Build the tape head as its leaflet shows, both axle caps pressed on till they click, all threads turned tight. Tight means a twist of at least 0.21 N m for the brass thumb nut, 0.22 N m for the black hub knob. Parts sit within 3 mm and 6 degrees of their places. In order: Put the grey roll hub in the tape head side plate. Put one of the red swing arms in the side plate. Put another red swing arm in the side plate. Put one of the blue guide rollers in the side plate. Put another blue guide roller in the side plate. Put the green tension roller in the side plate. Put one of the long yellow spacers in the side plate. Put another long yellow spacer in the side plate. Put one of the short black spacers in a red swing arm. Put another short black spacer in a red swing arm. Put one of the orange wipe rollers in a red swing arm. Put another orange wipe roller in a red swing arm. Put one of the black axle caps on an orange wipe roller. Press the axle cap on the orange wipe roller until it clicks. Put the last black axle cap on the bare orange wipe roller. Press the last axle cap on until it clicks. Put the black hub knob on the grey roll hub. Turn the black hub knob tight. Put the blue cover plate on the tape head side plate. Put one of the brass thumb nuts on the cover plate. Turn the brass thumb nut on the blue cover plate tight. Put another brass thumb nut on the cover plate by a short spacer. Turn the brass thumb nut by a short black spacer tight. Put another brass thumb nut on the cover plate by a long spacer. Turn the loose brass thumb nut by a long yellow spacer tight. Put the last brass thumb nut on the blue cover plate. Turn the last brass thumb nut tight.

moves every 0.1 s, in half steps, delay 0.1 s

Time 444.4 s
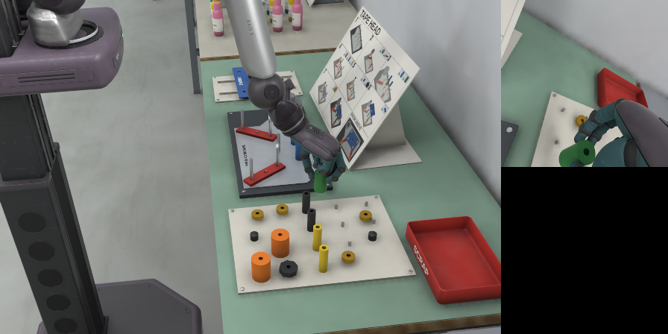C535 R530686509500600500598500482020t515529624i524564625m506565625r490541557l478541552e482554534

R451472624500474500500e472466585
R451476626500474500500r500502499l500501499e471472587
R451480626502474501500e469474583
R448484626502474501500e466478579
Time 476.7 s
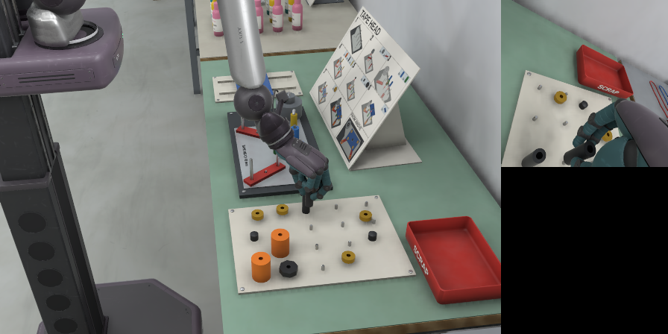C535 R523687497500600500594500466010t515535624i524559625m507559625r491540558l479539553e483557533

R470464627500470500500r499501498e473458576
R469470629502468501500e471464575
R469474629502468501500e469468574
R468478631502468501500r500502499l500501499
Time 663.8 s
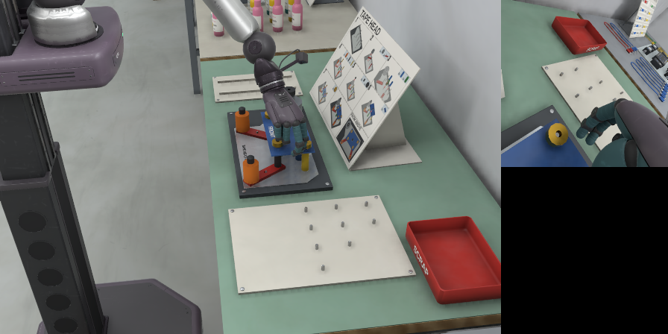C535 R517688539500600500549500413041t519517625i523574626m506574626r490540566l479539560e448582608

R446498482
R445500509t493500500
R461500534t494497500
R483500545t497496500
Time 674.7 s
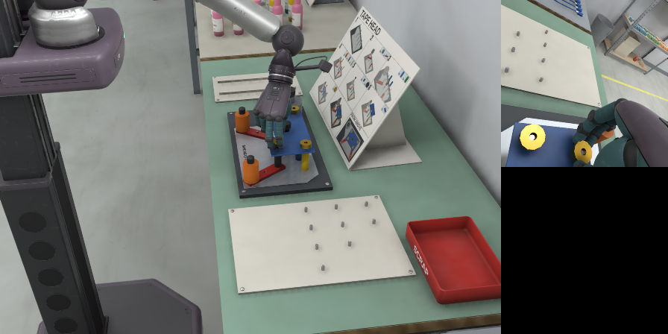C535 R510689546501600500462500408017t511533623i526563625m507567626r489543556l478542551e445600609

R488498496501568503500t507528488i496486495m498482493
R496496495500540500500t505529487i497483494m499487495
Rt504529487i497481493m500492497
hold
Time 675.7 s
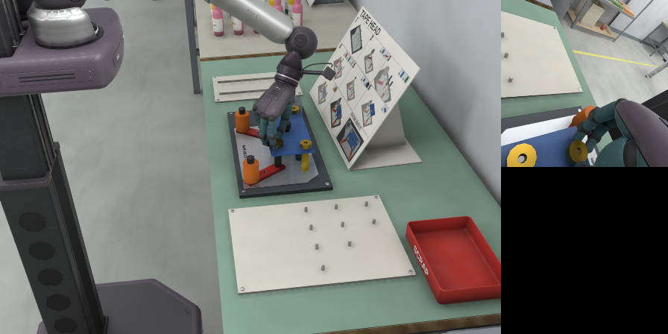C535 R508689546500600500434500425016t509532623i526566626m506561624r489543556l478542551e453599604

Rt503489501i500510500m500512501r500498504l501498502
Rt505487501i499505500m500510501r500499504l500499503
Rt505491501m500506501r500498507l501498506
Rt503497501i498499500
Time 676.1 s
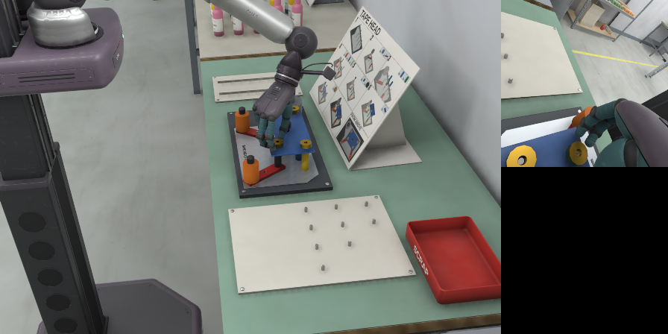C535 R508688546500600500434500425036t512522624i526575626m506572625r490541559l478540553e453599604

Rt501501500i499499500r500500504l500500503
R498500499500492500500t500502500r500500502l500500502
R498500499500454500500t500501500r500500502e458508527
R498500499500410500500
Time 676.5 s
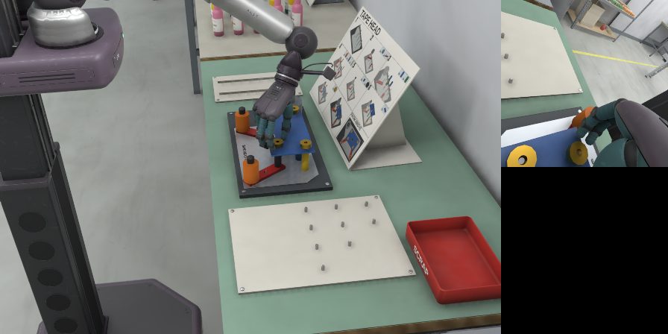C535 R508688546500600500434500424039t515520624i524574625m506573625r490541564l478540558e453599604

R496498498500376500500r500500502l501500501
R496496498500364500500e403478554
R496496498498366499500
R499498497498372499500
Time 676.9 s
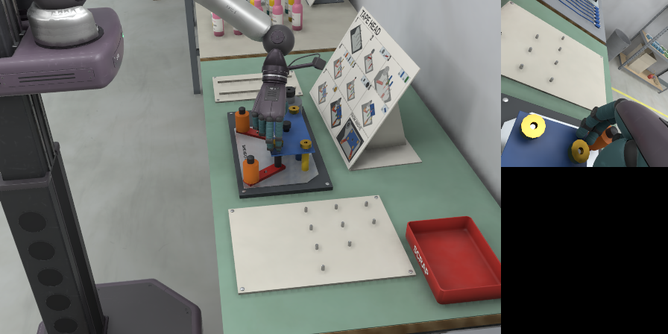C535 R508689546500600501488501401038t515520624i524574625m506573625r490540566l479539559e440597612

R497498496498388499500
R497500494498408499500
R493498492498426499500
R497498494498434499500e651332350
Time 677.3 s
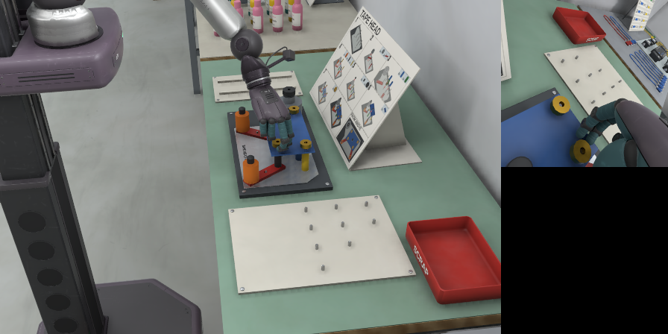C535 R508689546499600501553501415038t515520624i524574625m506573625r490541566l479539560e441581612

R499494497499430497500
R504494502501418498500e624404317
R504494505504408497500
R502496505504398497500
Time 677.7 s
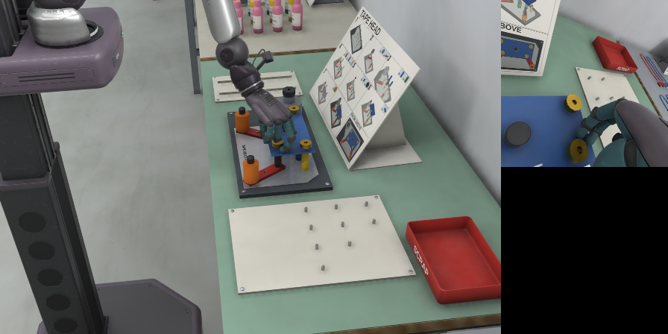C535 R508689545499600498583500444038t515520624i524574625m506573625r490541566l479539560e465556585

R498498504504388500500
R495500502504394500500
R495500497503426499500
R493500496503462499500e516500441
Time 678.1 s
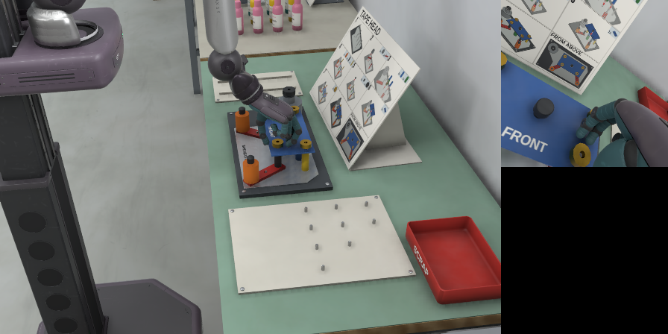C535 R509688546500600499600500502038t515520624i524574625m506573625r490541566l479539560e477551559

Re508500473
hold
hold
Rt500502500i500497500m500498500
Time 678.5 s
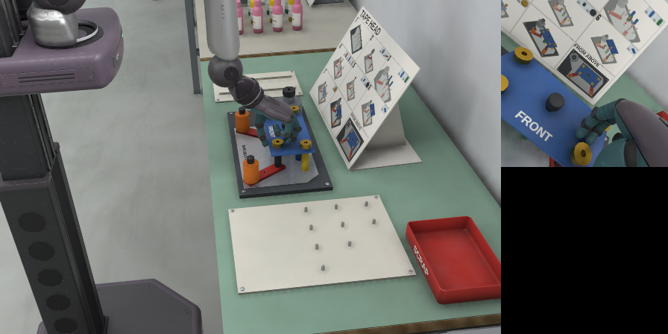C535 R508688546501600500598499519038t515520624i524574625m506573625r490541566l479539560e479551552

R499500497t500512500i500488500m500488500
Ri500488500m500488500
Rt500511500i500489500m500489500
Rt500499500i500496500m500501499
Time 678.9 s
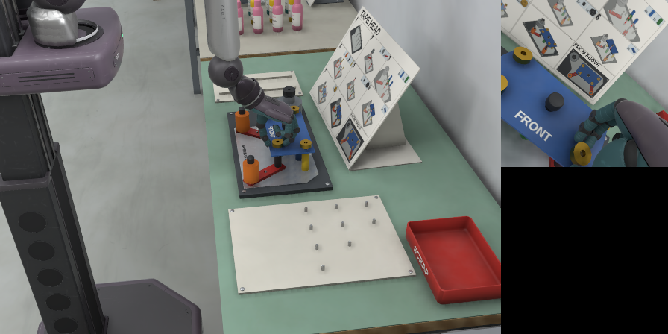C535 R509688546501600500598499518022t515528624i524564626m506566626r490541566l479539560e479551551

Rt501509497i499496498m500494497r500500499l500500499
Rt502521492i498490496m499488494r500500497l500500497
Rt504531487i497484493m499482492
R496500498500502500500t503529488r500500497
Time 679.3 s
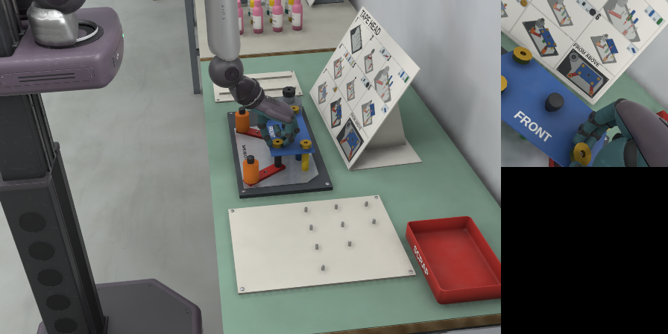C535 R508689546500600500598500518019t515530624i524563625m507565626r490541565l479539558e479551552

R497498496500524500500t502520493i497488496m499486495r500500497l501501498
R499498497500554500500t502523492i497488496m499485494l501501498
R497498496500582500500t502526489i497486495m499484493r500500497l501501498
R497498496500596500500t504530487i497485494m499482492l500500498
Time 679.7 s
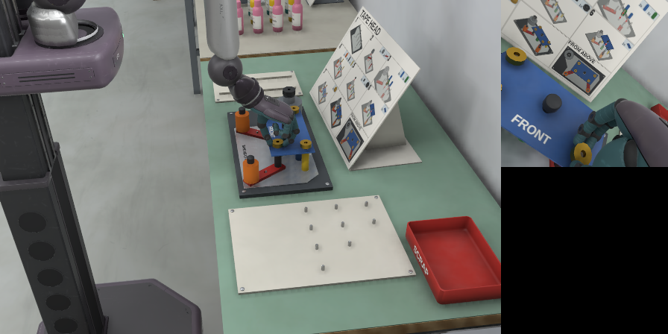C535 R508689546500600500599500512018t515531624i524562625m506565626r490540562l479540556e478551555

R497498494499598502500t507530487r500501497l500500498
R494498490499596502500t511530487i498488495m499480491l500500498
R493498492500580500500t514529488m499479491r500501497l500501498
R495498493
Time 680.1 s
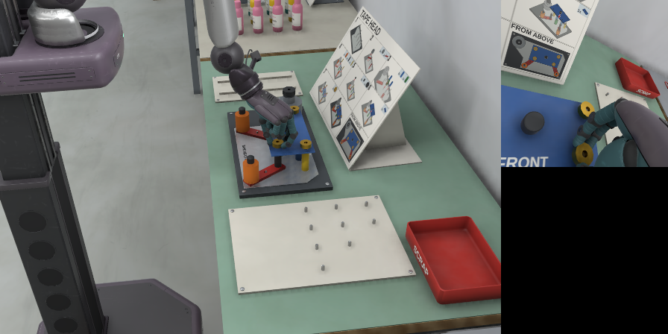C535 R509689546500600500589500455015t506533623i525559624m505566626r490541558l479540553e470552575

R495498493500524500500t517527489i496489496r500501498l500501499
hold
Rt520526490r500501499
hold
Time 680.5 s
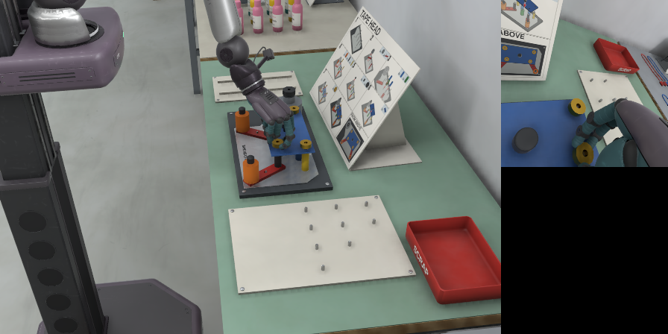C535 R509689547501600501578500438014t505533622i525558624m504567626r490542556l478541551e464555586

R492498489497506501500t521525490i496491496m501480491
R491498486497518501500t522524490e458534561
R490500485499534502500t523524490m500481491
R491500488499546502500e358642662
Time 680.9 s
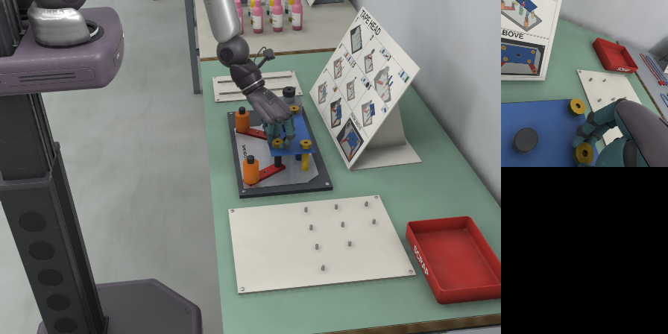C535 R509689547501600500577500436015t506533622i526558624m506567626r490542556l478542551e462557588

R493498492502552501500e341682655
R491496491500544500500t498523491m501482493
Rt491511495i498492497m501483493
R484498496499514502500t492509497i498488496m500482493
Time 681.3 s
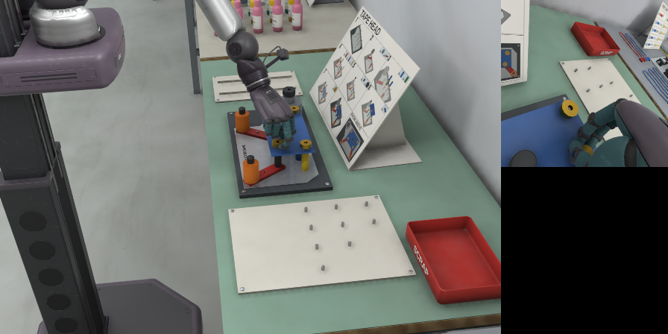C535 R510689546501600501559500419000t527550616i523557623m505564625r490542556l478542551e442579611

hold
Rt492507497
Rt492504499i498490497m499484493
Rt494501500i498492497m499485494
